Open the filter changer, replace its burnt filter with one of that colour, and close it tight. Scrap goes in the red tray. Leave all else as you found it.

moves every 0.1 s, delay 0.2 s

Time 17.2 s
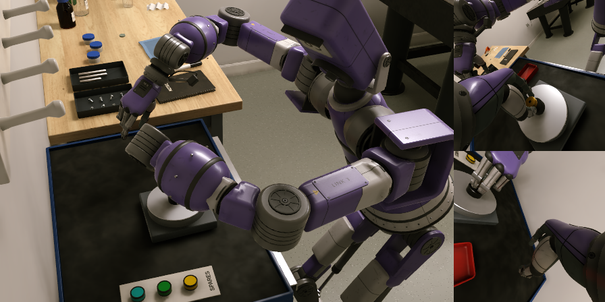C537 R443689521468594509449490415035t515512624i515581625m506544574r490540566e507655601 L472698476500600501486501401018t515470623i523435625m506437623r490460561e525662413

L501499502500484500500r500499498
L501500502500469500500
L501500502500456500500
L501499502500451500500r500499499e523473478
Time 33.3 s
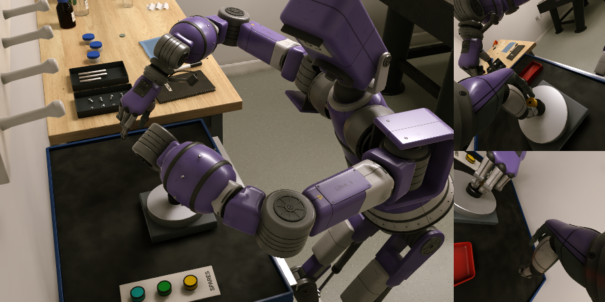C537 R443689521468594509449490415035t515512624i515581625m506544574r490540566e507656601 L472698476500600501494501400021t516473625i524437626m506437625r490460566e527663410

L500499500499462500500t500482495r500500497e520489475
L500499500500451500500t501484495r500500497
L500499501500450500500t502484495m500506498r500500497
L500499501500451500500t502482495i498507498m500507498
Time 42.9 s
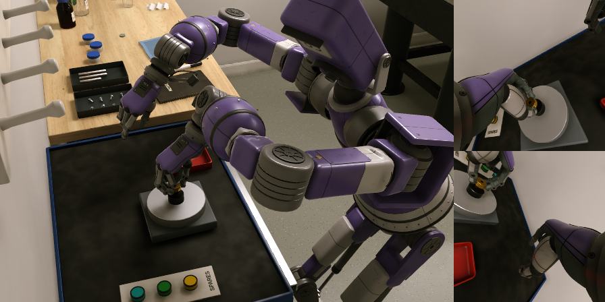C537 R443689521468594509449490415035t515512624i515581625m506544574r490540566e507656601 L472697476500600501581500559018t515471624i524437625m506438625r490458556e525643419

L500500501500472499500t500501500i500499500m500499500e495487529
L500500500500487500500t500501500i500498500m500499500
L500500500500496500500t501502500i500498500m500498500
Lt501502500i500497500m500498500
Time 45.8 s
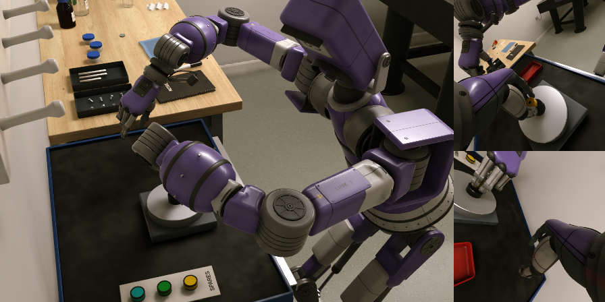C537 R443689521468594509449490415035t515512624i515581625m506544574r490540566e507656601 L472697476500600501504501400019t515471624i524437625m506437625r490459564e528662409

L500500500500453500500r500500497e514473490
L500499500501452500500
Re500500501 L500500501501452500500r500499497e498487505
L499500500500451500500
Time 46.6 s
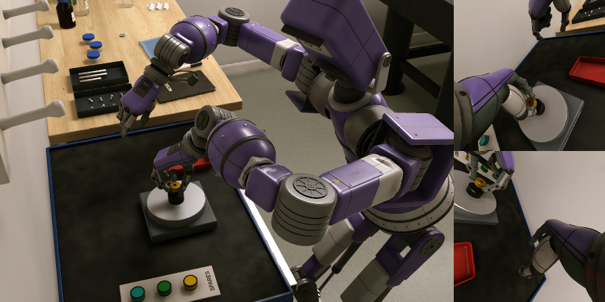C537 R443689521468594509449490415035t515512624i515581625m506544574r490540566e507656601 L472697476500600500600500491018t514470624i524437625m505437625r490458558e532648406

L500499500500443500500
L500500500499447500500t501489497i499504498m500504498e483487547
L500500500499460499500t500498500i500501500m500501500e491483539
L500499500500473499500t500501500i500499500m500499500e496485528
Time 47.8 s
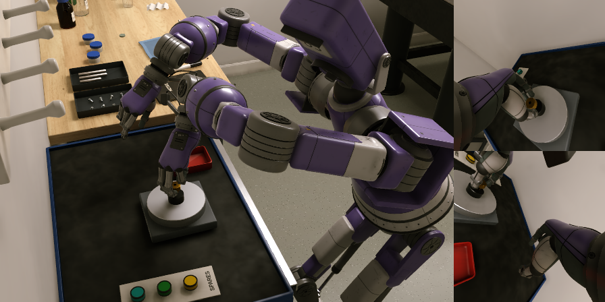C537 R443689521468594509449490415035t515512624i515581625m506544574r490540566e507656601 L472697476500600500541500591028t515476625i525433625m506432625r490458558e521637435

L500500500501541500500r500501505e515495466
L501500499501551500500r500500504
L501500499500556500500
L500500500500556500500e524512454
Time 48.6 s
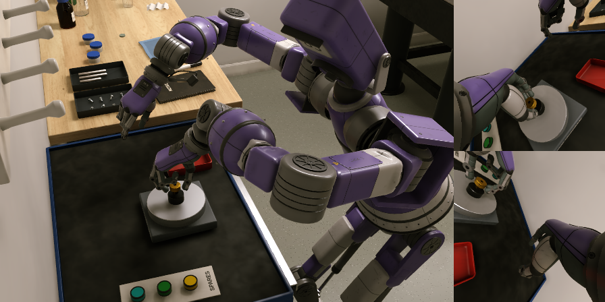C537 R443689521468594508449490415035t515512624i515581625m506544574r490540566e507656601 L472697476501600500599499486029t515475625i524432625m507431625r490460566e533641408

L499500500501544500500
L499500500500544500500e493530499
L500500500500546500500t500494500i500503500m500505500e485537508
L500501500500551500500i500504500
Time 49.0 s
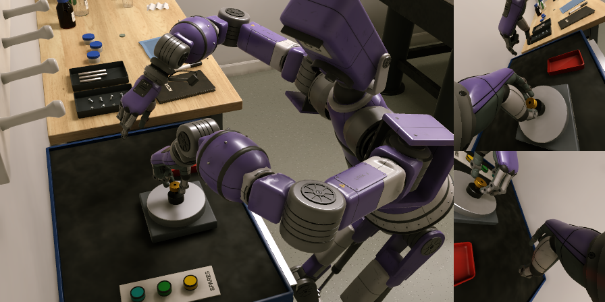C537 R443689521468594509449490415035t515512624i515581625m506544574r490540566e507656601 L472697476500600500568500426029t515475625i524432625m507431625r490460566e536649401

L500502500500549500500t500494500i500504500m500505500
L500500501500540501500t500499500i500504501m500502500
L500500501500524501500t500497499i500499500
L500500500500502500500t500490497i500502499m500504498r500500499
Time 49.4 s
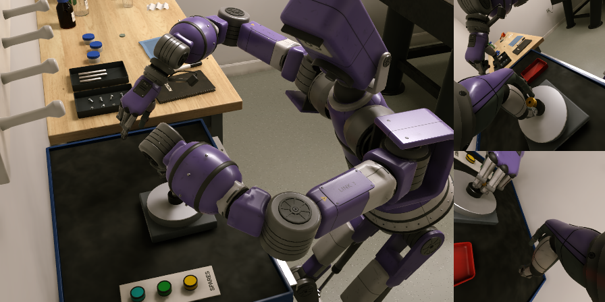C537 R443689521468594509449490415035t515512624i515581625m506544574r490540566e507656601 L472697476500600501505501400022t515472625i524435625m507436626r490460566e529662407

L500500499499480500500t501483495i499505498m499506497r500500497e510494486
L500500500499462500500m499507497
L500499500499452500500t502487497i499504499m500506498r500500497
L500499500500449500500t502487497i499505499r500500497e520476481
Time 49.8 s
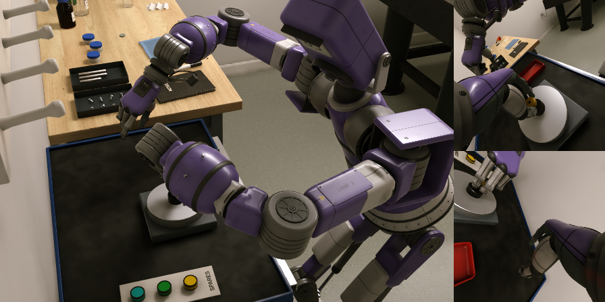C537 R443689521468594509449490415035t515512624i515581625m506544574r490540566e507656601 L472697476500600500512500401019t515470624i524436625m506436625r490460564e528663409

L500499501501451500500t502485496i499506498m500508497
L500500501501453500500t502483495i499507498m499509497r500500497
L500500501501453500500r500499497e497488505
L500499500500452500500
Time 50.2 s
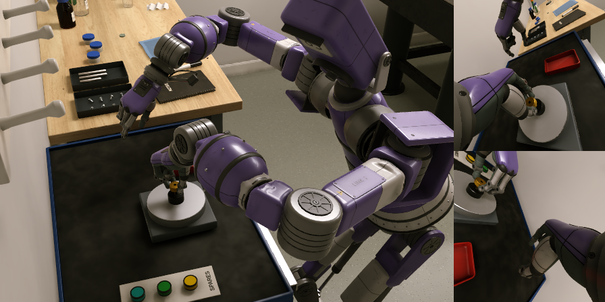C537 R443689521468594509449490415035t515512624i515581625m506544574r490540566e507656601 L472697476500600500575500434019t515470625i523437625m506437625r490460561e536654401

L500499500500448499500r500499498
L499500500500444500500
L499500500500443500500r500499498e475485540
L499499500499443499500e475484547
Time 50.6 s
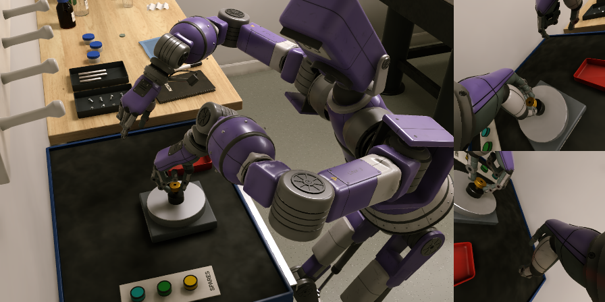C537 R443689521468594509449490415035t515512624i515581625m506544574r490540566e507657601 L472697476500600501599500512019t515470625i523437625m506437625r490458557e530647409

L499500500499444499500e477486551
L500500500499447499500t501489497i499504499m500505498e483487547
L500499500499459499500t500498500i500501500m500501500r500500501e490484540
L500499500499473499500t500501500i500499500m500499500e496486527
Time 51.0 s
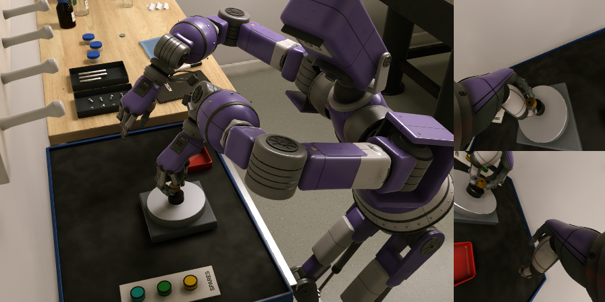C537 R443689521468594509449490415035t515512624i515581625m506544574r490540566e507656601 L472697476500600501568500574019t515470625i523437625m506437625r490458556e523642424

L500499500500487500500i500498500m500498500
L501500500t501501500i500497500m500498500
Lt501502500i500497500m500498500
Lt501503500i500497500m500497500
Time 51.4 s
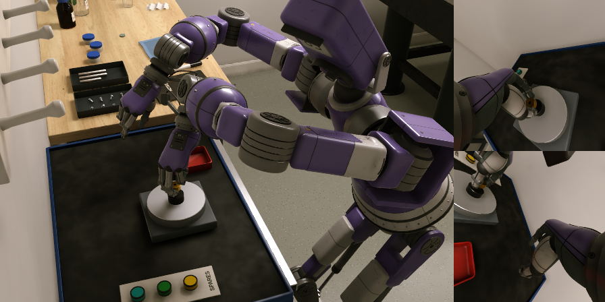C537 R443689521468594509449490415035t515512624i515581625m506544574r490540566e507656601 L472697476500600501539500592023t514473625i523435625m506435626r490458557e521637436

Li500499500
Li500499500r500502504
L500500500500504500500r500501505
L500500500500513500500r500501506
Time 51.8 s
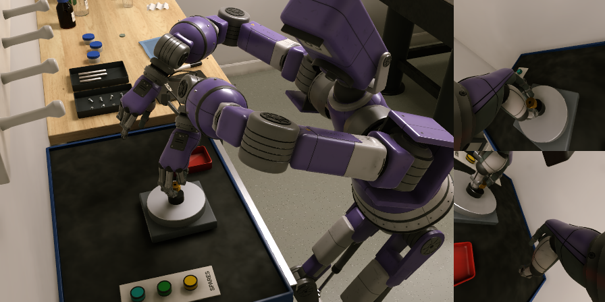C537 R443689521468594509449490415035t515512624i515581625m506544574r490540566e507656601 L472697476500600500539500592028t515475625i523432625m506432626r490458557e521637435

L500500500500526500500t500500499r500501505
L500500500500542500500r500501504e515494468
L500500499500552500500
L500499499500556500500
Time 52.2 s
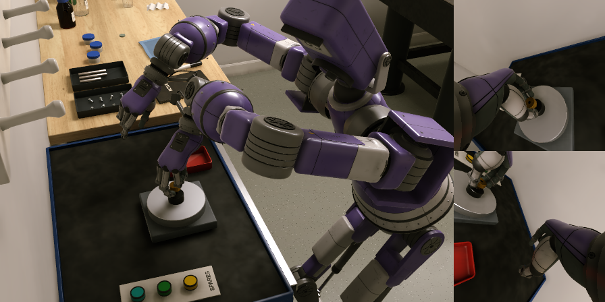C537 R443689521468594508449490415035t515512624i515581625m506544574r490540566e507656601 L472697476500600500563500578029t515475624i523432625m506432626r490460564e522637431

L500500500501556500500e524512454
L500500500501557500500
L501500500501554500500
L500499500501550501500e515519475
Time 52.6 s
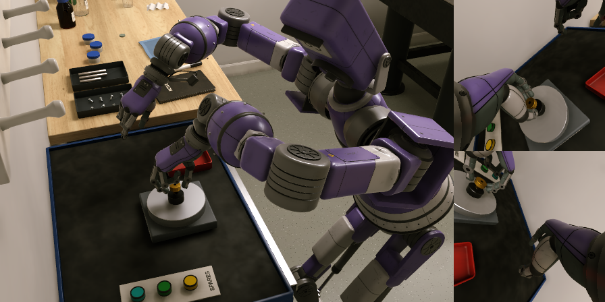C537 R443689521468594508449490415035t515512624i515581625m506544574r490540566e507656601 L472697476501600500600499506029t515475624i523432625m506432626r490460566e531638413

L499500499501548501500
L499500500501546500500
L499501500500544500500e493530499
L499500500500546500500t500497500i500504500m500505499e485538508
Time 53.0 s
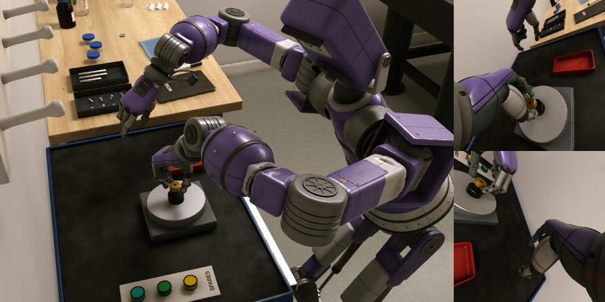C537 R443689521468594508449490415035t515512624i515581625m506544574r490540566e507656601 L472697476500600500578500438029t515475624i523432625m506432626r490460566e537647401

L500501500500551500500t500496500m500506499
L500502500500550500500i500504500
L500500500500540501500t500497500i500504500m501501500
L500500500500524501500t500499500i500501500
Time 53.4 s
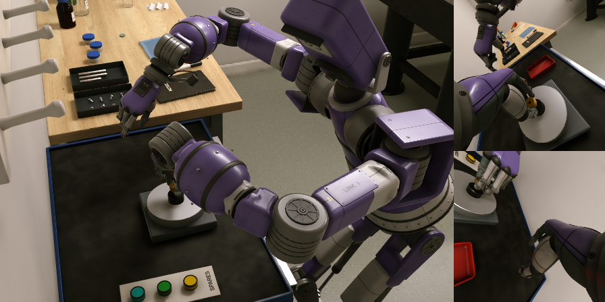C537 R443689521468594509449490415035t515512624i515581625m506544574r490540566e507656601 L472697476500600500520500402022t515473624i524435625m506436625r490460566e531660405

L500500500500501500500t500492498i500503499m500503499r500500499
L500500500499479500500t501486496i499505498m499507497r500500497e511494485
L500500499499461500500t501484495i499506498m499508497
L500500500500452500500t502484496i499507498m500508497r500500497
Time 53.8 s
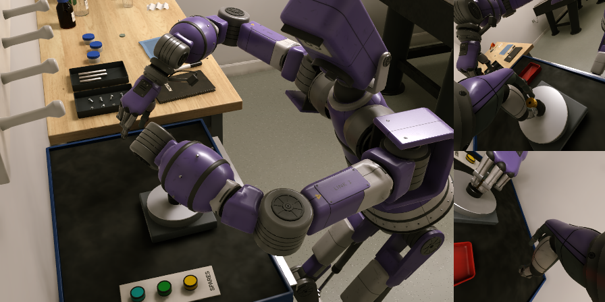C537 R443689521468594509449490415035t515512624i515581625m506544574r490540566e507656601 L472697476500600501499501400020t515472624i524437625m506437625r490460565e526663411

L500499500501450500500i499508498r500500497e520476481
L500499500501452500500
L500500500500453500500r500500497
Re500500501 L500500501500453500500e497489505
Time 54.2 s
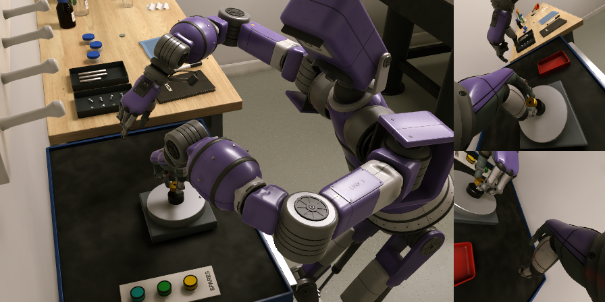C537 R443689521468594508449490415035t515512624i515581625m506544574r490540566e507656601 L472697476500600500562500421018t515471624i524437625m506437625r490460561e534657402

L500500501500451500500r500499497
L500500501501447500500
L500500501500444500500
L500499501500443500500t504485496r500499499e475484541
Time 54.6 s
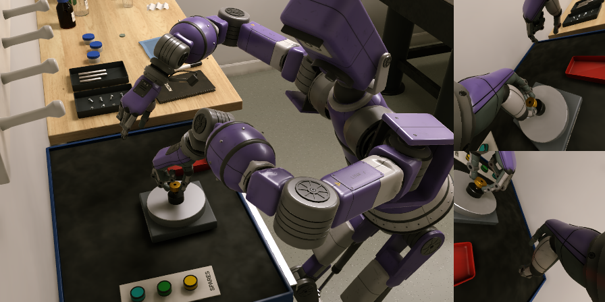C537 R443689521468594509449490415035t515512624i515581625m506544574r490540566e507656601 L472697476500600500598500480018t514471624i524437625m506437625r490459558e534650403

L500498500500443499500e476482547
L500498500500443499500e478486549
L500498501499448499500t502484495r500499499e484482549
L500498501499459499500e491482540
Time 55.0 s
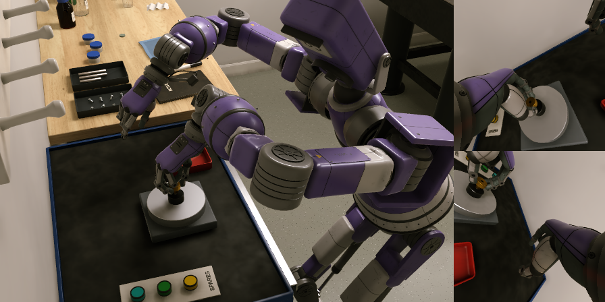C537 R443689521468594509449490415035t515512624i515581625m506544574r490540566e507656601 L472697476500600501574499567018t516471624i524437625m506438625r490458557e523642424

L500498501499474500500e496487527
L500499500500487500500
hold
hold
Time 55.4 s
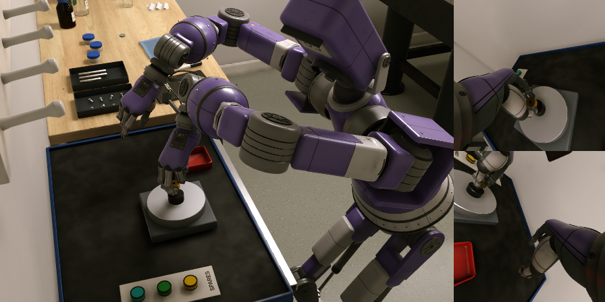C537 R443689521468594509449490415035t515512624i515581625m506544574r490540566e507656601 L472696476499600500540500591018t516471624i524437625m506438625r490457556e521637435

hold
L500492500
L501485498499502500500e507484500
L504485490498509500500e513477492
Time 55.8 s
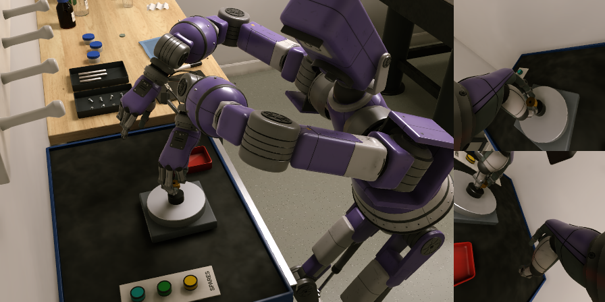C537 R443689521468594509449490415035t515512624i515581625m506544574r490540566e507656601 L472696476500600500539500592018t516471624i524437625m506438625r490457556e521637436

R501500499 L507490482497516500500e516482479
R506501492501499499500 L508496475496521500500i498510497m500504499e518490468
R512501483501496499500 L509499472495523500500
R519501472502494499500 L510501472495524501500
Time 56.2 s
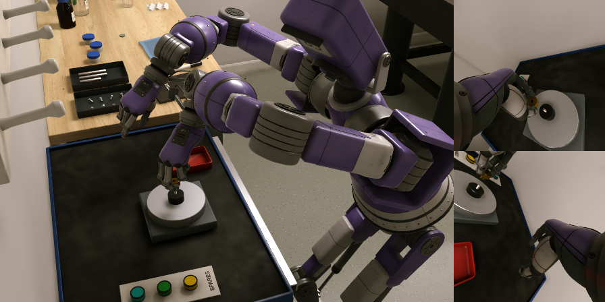C537 R443689521468594509449490415035t515512624i515581625m506544574r490540566e507656601 L474691470499600497554503584017t516470624i525435626m506441624r490457556e525630431

R525501463502492499500 L510502473496524501500e523506458
R529501458502491499500 L511502473496524500500
R530502455502490499500e483489474 L513502473495524500500
R531502454502489499500 L516502473495524501500
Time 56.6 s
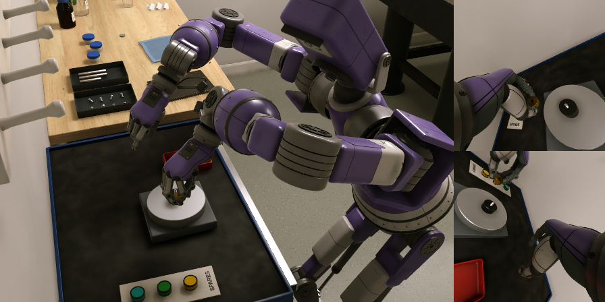C537 R452690507468595508457493410035t515512624i515581625m506544574r490540566e502654596 L477691458496600491580509560017t516470624i524435626m506441624r490457556e534629415

R531501455502490499500 L518501475495524501500
R530502458503490499500 L520501476495524500500t501486495i498512496m500502499
R526502462502491499500 L521502476495524500500
R521502470501493499500e491492473 L523502476496524500500
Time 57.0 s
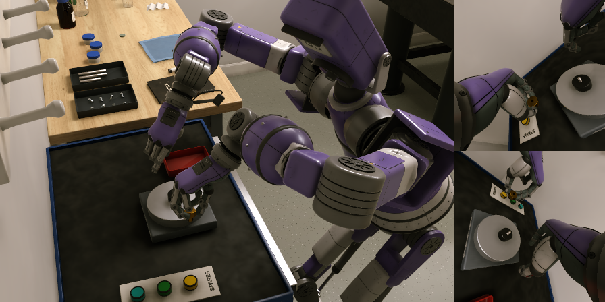C537 R465690488469595507471497404035t515512624i515581625m506544574r490540566e494650584 L484692447490598486595513527017t516470624i524435626m506441624r490457556e548633397

R514501479501496499500 L525502477496524501500
R507500491 L528502478495524500500
R502500498500499500500 L529502478495525500500
R500500500 L530502478495525500500
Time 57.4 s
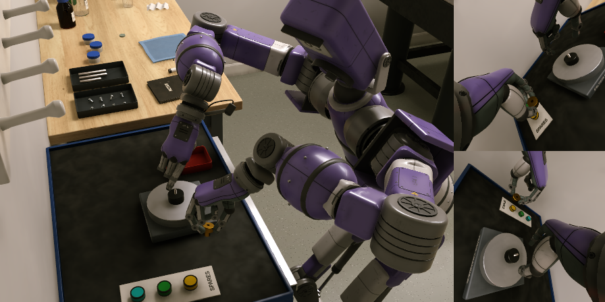C537 R472691476469595506480500402035t515512624i515581625m506544574r490540566e490647572 L494693436484597484598515491017t516470623i525436626m506441624r490457556e569641383

L530502479495524501500
R500500500 L530502480495523501500
L526502482496520500500
L520501486496516500500
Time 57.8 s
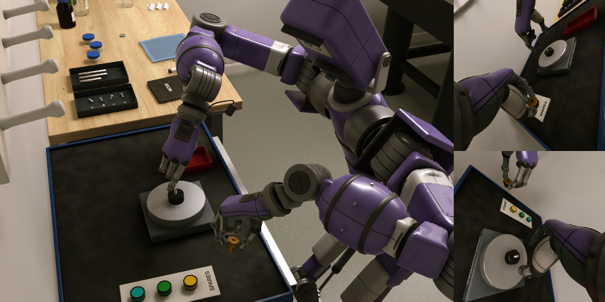C537 R472691476469595506480500402035t515512624i515581625m506544574r490540566e490647571 L506694427476596484588514456017t516470623i525436626m506441624r490457556e594654377

L513501490497511500500
L507501495499506499500
hold
L500500500
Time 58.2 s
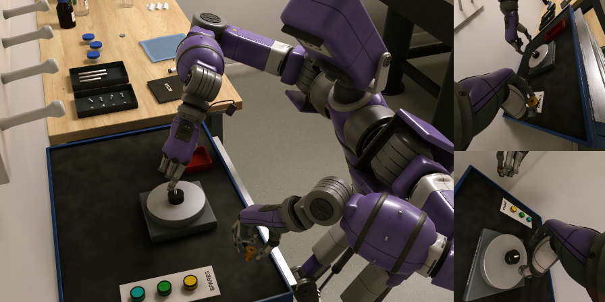C537 R472691476469595506480500402035t515512624i515581625m506544574r490540566e490647572 L514694422472595485577513438017t516470623i525436626m506441624r490457556e608663378

L500500500499500500500
hold
hold
hold
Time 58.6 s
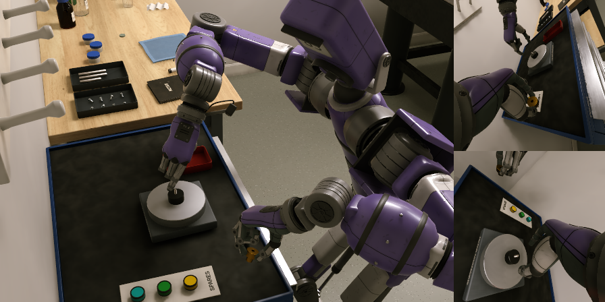C537 R472691476469595506480500402035t515512624i515581625m506544574r490540566e490647572 L514694421473595485577512437017t516470623i525436626m506441624r490457556e609663378

R500507500t500501500i500499500 Lt503485496i497512496m500501500
R500514500
R500522500
R500525499
R501523500
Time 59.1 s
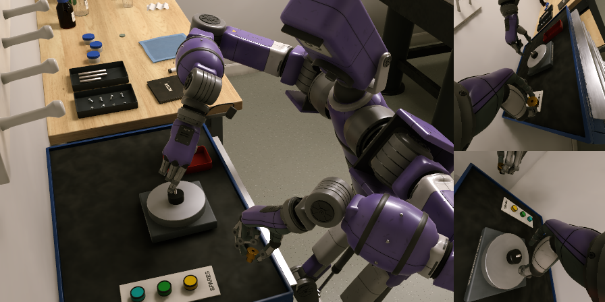C537 R472694476469595506480500402034t515513624i515581625m506544574r490540566e489649572 L514694421473595485577512437017t516470623i524435626m506440624r490457556e609663378

R501517500
R500512500
R500510500
hold
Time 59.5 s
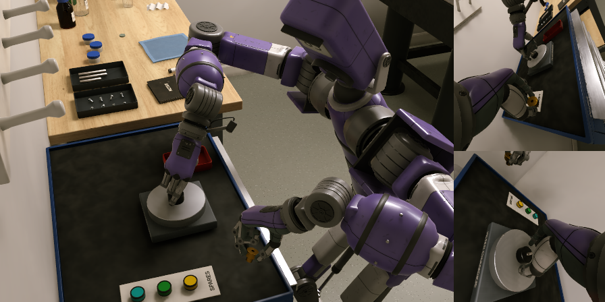C537 R473703476469595506480500402034t515513624i515580625m506544574r490540566e488654571 L514694421473595485577512437017t516470624i524435626m506441624r490457556e609663378

R500502500
hold
Lt501486496
hold
hold
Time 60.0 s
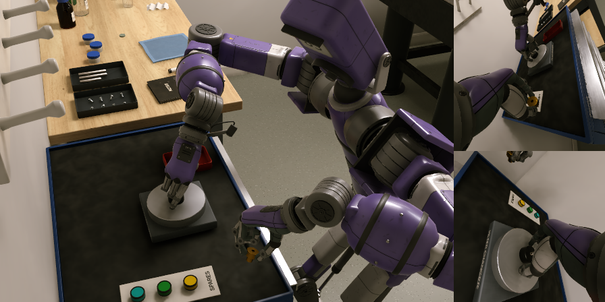C537 R473705476469595506480500402034t515513624i515580625m506544574r490540566e488655571 L514694421473595485577512437017t516470624i524435626m506441624r490457556e609663378

R500500500t500506500i500495500
R500498500t500511500i500489500
Rt500512500i500488500
Rt500504500i500496500 L500499500
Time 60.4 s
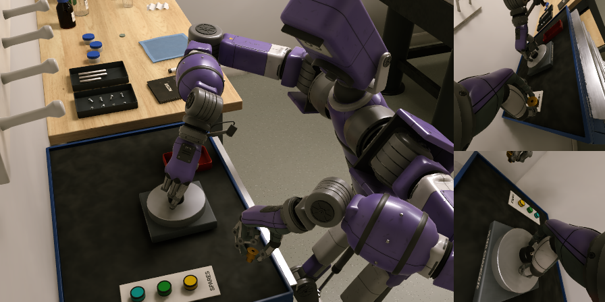C537 R473705476469595506480500402033t515514624i515580625m506544574r490540566e488655571 L514694421473595485577512437017t516470624i524435626m506440624r490457556e609663378

Rt501513498i502486497m500500497r500500497
Rt502523494i503476493
Rt503526492i504474491m500500497r500500497
Rt503528491i504472490m500500497r500500497
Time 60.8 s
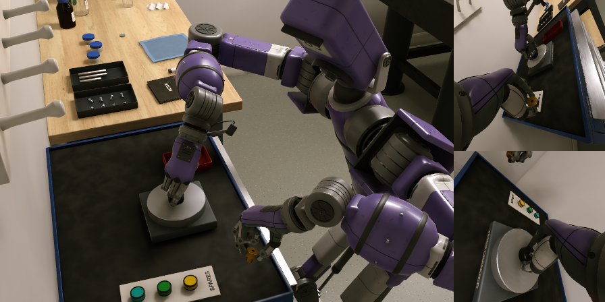C537 R473705476469595506480500402019t515523624i515571625m506544573r490541565e488655571 L514694421473595485577512437017t516470624i524435626m506440624r490457556e609663378

Ri504472490m500500497r500500497
Rt502528491m500500497r500500497
R500498500m500500497r500500497
R500493500
R500484500m500500497r500501497e501488501
